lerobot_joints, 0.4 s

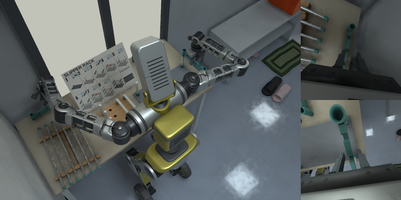R joints 98 110 -97 120 88 -92 12, 254 -479 160, 0 0 -100, -3 -100 0, 38. L joints 93 33 -116 49 85 -67 110, 629 399 110, 21 33 -92, 98 -4 21, 32. Torso joints 340. Base. Camera -480 482 1573, 41 -34 -85, -64 -77 0
{"right_j1.pos": 98.4, "right_j2.pos": 110.0, "right_j3.pos": -97.1, "right_j4.pos": 119.9, "right_j5.pos": 87.9, "right_j6.pos": -92.4, "right_j7.pos": 12.0, "right_grip.pos": 34, "left_j1.pos": 92.8, "left_j2.pos": 33.4, "left_j3.pos": -115.8, "left_j4.pos": 48.9, "left_j5.pos": 84.6, "left_j6.pos": -66.9, "left_j7.pos": 110.0, "left_grip.pos": 29, "t1.pos": 339.8, "forward.pos": 0.0, "left.pos": 0.0, "turn_left.pos": 0.0}

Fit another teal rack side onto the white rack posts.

{"right_j1.pos": 98.4, "right_j2.pos": 110.1, "right_j3.pos": -97.2, "right_j4.pos": 119.9, "right_j5.pos": 87.9, "right_j6.pos": -92.4, "right_j7.pos": 11.9, "right_grip.pos": 34, "left_j1.pos": 82.9, "left_j2.pos": 28.2, "left_j3.pos": -116.7, "left_j4.pos": 37.2, "left_j5.pos": 86.6, "left_j6.pos": -58.2, "left_j7.pos": 107.1, "left_grip.pos": 28, "t1.pos": 340.1, "forward.pos": 0.0, "left.pos": 0.1, "turn_left.pos": 0.0}
